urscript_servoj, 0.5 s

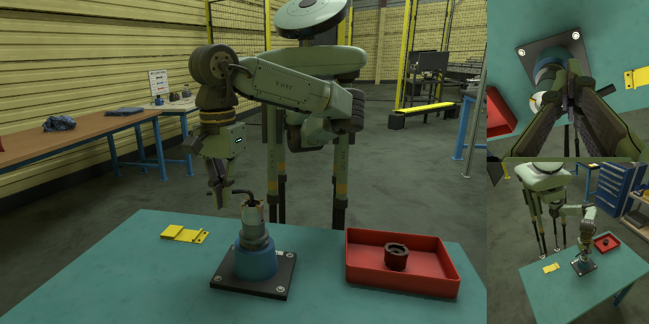R joints -25 112 78 67 73 109 -27, 794 -119 193, 0 0 -100, -35 -94 -1, 0. Torso joints 603. Base. Camera 1308 62 451, -91 -25 -32, -24 97 -5
servoj([-0.4310, 1.9585, 1.3658, 1.1716, 1.2818, 1.8985, -0.4757])
rq_move(255)
set_torso([0.603])
set_base([0.000, 0.000, 0.0000])

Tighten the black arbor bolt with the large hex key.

servoj([-0.4914, 1.9666, 1.3172, 1.3743, 1.2180, 1.8788, -0.6361])
rq_move(254)
